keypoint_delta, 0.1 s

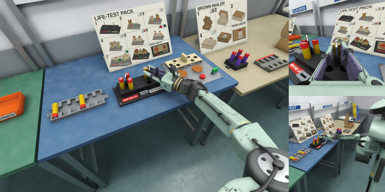R -2 443 559, -80 -1 60, 60 0 80, 21. Base. Camera 517, -4 74 67, 100 5 0

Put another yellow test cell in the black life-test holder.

R500500500491500488509500512 B500500500
